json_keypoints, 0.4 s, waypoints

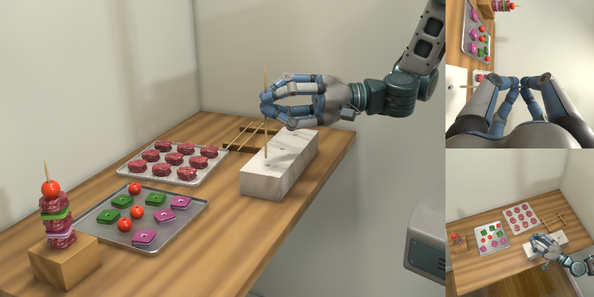R 483 133 197, 67 74 0, 52 -48 71, 10, tips 0 -14 157, 15 0 157, 0 14 157, -14 0 157. Base. Camera -133 828 507, 68 -62 -40, -69 -72 -5
{"arm": {"points": [402.1, 43.9, 197.5, 475.1, 139.7, 187.0, 490.6, 125.6, 207.9], "thumb": [0.0, -14.4, 157.3], "index": [14.7, 0.0, 156.9], "middle": [0.0, 14.1, 157.0], "ring": [-14.2, 0.0, 157.0]}, "base": [0.0, 0.0, 0.000]}

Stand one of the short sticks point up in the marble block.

{"arm": {"points": [401.0, 41.7, 185.4, 476.5, 135.4, 178.3, 486.9, 125.9, 192.4], "thumb": [0.0, -12.3, 156.1], "index": [11.6, 0.0, 155.5], "middle": [0.0, 11.5, 155.6], "ring": [-11.4, 0.0, 155.6]}, "base": [-0.1, 0.0, 0.000]}
